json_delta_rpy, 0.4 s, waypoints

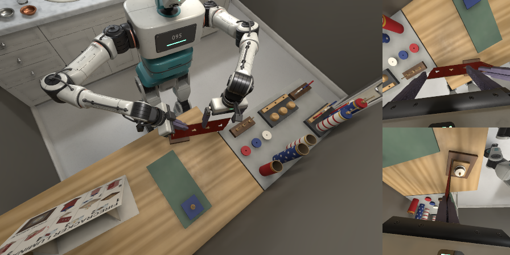R 484 -129 1033, 18 62 -77, -96 28 0, 2. L 554 -1 1095, 2 0 -100, -28 -96 0, 128. Base. Camera 750 -334 1762, -31 29 -91, 49 86 10

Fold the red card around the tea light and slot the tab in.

{"right": {"position": {"x": -0.1, "y": 0.0, "z": -5.7}, "grip": 0.00}, "left": {"position": {"x": 0.1, "y": -1.2, "z": -22.6}, "rotation": {"roll": 0.1, "pitch": 0.9, "yaw": 0.0}}}
